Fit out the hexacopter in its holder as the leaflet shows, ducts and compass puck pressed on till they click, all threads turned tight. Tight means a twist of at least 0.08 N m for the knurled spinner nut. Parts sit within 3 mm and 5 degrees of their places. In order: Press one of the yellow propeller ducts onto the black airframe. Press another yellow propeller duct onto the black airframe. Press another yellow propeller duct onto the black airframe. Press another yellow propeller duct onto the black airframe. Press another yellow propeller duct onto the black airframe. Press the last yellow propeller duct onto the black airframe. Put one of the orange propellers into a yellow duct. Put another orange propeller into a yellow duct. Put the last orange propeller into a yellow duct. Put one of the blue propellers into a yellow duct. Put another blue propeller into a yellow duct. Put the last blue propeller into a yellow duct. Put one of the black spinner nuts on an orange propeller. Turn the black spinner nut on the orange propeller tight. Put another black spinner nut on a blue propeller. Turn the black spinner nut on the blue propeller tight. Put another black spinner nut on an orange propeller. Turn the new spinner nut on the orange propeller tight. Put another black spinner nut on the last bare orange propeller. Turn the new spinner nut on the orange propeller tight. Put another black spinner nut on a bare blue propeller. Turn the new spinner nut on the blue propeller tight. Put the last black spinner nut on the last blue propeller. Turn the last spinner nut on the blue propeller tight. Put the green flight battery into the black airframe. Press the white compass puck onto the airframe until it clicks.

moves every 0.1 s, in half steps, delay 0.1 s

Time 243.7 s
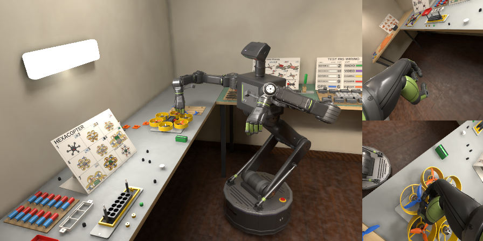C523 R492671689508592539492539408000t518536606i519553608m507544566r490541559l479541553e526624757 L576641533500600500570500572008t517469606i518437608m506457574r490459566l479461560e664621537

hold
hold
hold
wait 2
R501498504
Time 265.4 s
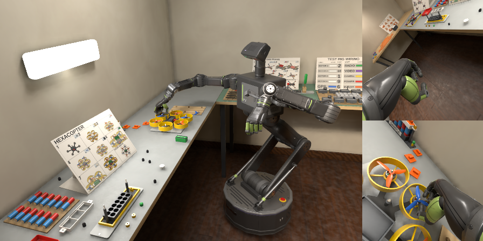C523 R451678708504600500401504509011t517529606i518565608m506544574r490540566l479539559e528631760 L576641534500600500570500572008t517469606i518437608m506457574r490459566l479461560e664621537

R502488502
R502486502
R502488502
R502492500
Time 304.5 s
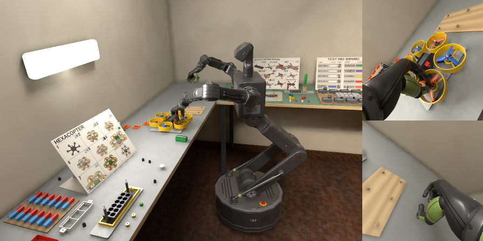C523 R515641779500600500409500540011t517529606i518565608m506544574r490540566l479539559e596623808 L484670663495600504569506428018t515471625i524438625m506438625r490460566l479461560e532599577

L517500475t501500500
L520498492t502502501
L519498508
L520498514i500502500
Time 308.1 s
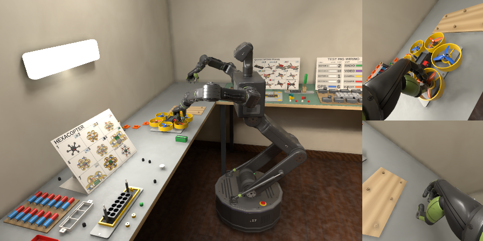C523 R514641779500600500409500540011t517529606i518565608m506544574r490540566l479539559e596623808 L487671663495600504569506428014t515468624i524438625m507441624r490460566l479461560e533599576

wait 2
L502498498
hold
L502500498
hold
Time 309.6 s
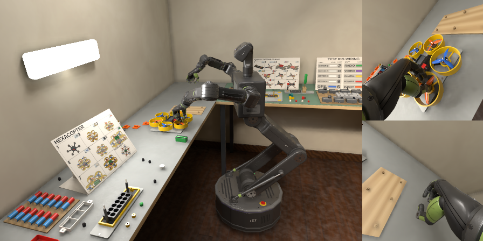C523 R514641780500600500409500540011t517529606i518565608m506544574r490540566l479539559e596623808 L487671667495600504569506428018t516471625i524438625m507438625r490460566l479461560e531599579

L485498483
L481498484t496496499
L486498477t494494499
L496500469t494491498e513498484
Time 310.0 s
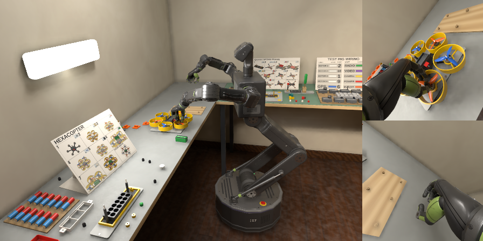C523 R515641779500600500409500540011t517529606i518565608m506544574r490540566l479539559e596623808 L484671664495600504569506428021t517474625i524438625m507438625r490460566l479461560e531599578

L508500469
L517498475t501500500
L518500489
L517500507
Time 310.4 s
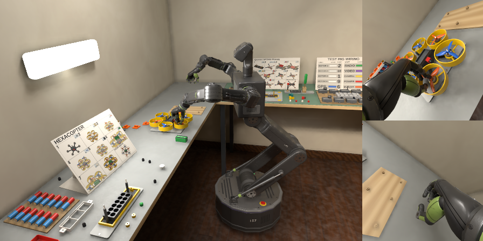C523 R514641779500600500409500540011t517529606i518565608m506544574r490540566l479539559e596623808 L485671659495600505569507428015t514467624i524436626m507438625r490460566l479461560e535599573

L520500514t501502500i499503499
L526500515i499504499
L526498515i499507498
L520498514i499508498
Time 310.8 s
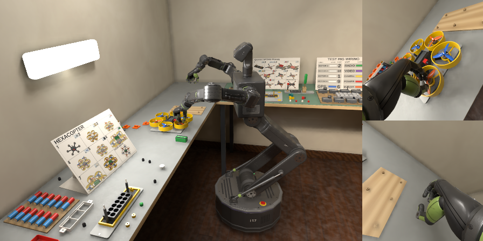C523 R514641780500600500409500541011t517529606i518565608m506544574r490540566l479539559e596623808 L489671661495600504569507428019t515469624i524433626m507437625r490460566l479461560e534599574

L522500514i500507498
L524500515i500504499
L509498516i500499501m500507498
L487496516i500497501m499508497
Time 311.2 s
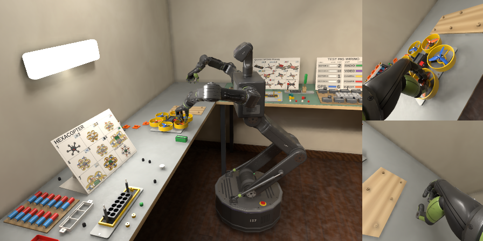C523 R514641779500600500409500541011t517529606i518565608m506544574r490540566l479539559e596623808 L492671665495600504569507428016t515469624i523441624m507434626r490460566l479461560e533599576

L473496511m499504499
L471498505m500499500
L479498494
L486498485t499499500
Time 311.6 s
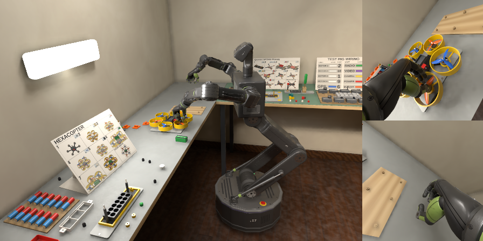C523 R514641780500600500409500540011t517529606i518565608m506544574r490540566l479539559e596623808 L486671667496600504569506428018t518471625i523438625m506438625r490460566l479461560e531599579

L485498483t497497500
L483498483
L486498477t494494499e508496491
L495500471t493491498
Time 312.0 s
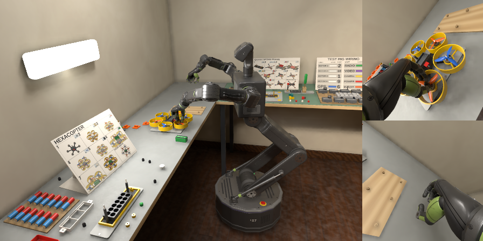C523 R515641779500600500409500540011t517529606i518565608m506544574r490540566l479539559e596623808 L484671664495600504569506428021t517474626i523438625m506438625r490460566l479461560e531599578

L508500469t497494498
L517500473t501500500
L520498490
L519498508
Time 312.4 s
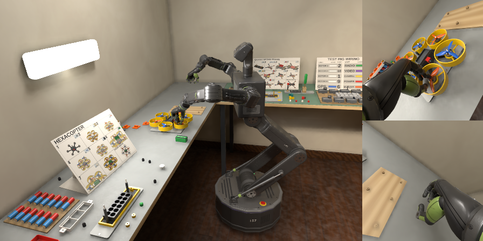C523 R514641779500600500409500540011t517529606i518565608m506544574r490540566l479539559e596623808 L485671658495600504569507428015t514467624i524436626m506438625r490460566l479461560e535599573

L520498514t501501500
L525500517i501504499
L525498517i500507499
L520498514i500508498
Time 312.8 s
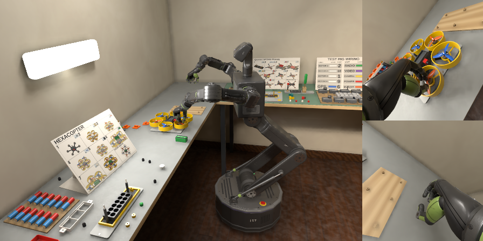C523 R514641780500600500409500541011t517529606i518565608m506544574r490540566l479539559e596623808 L489671661495600504569507428018t515468624i524433626m506437625r490460566l479461560e534599574

L522498514i499507498m500502500
L524500515i500503499
L509500516i500498501m500508498
L489498516m500508497
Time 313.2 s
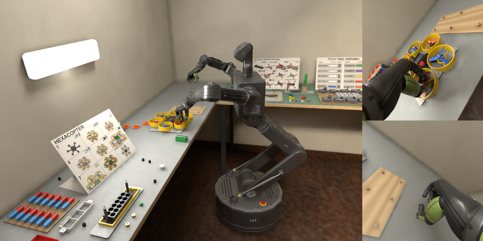C523 R514641779500600500409500541011t517529606i518565608m506544574r490540566l479539559e596623808 L492671665495600504569507428016t515468624i524441624m506434627r490460566l479461560e533599575

L473496511m500505498
L471496505m501500500e493492517
L479496494m500498501
L486496485
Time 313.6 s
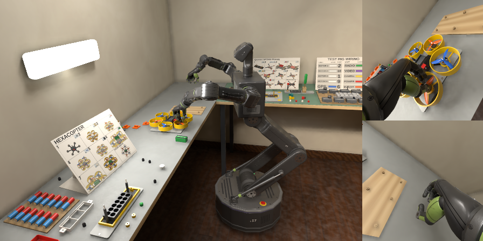C523 R514641779500600500409500540011t517529606i518565608m506544574r490540566l479539559e596623808 L487671667496600504569506428016t517470625i524438626m507440625r490460566l479461560e531598579

L485498483
L481498482t495497500
L486500475t493495499
L495500471t493492498
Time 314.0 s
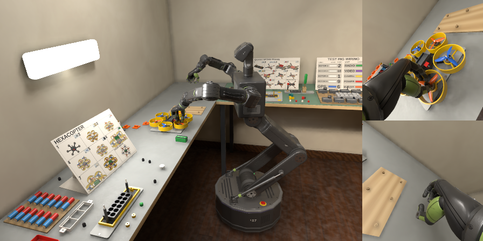C523 R515641779500600500409500540011t517529606i518565608m506544574r490540566l479539559e596623808 L484671663495600504569506428018t516471625i524438626m506438625r490460566l479461560e532599577

L509500471
L517500475t501500500
L518498489
L519498508
